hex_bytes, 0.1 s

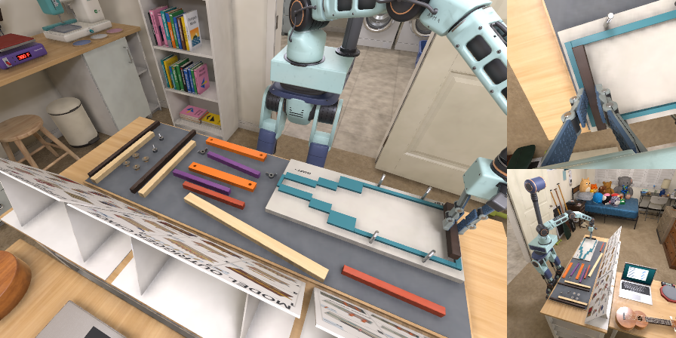R 491 529 336, 0 100 0, -91 0 42, 17. Base. Camera 610, -1 71 71, 100 1 0

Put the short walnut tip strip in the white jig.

7FC801814800800800FFF800800800
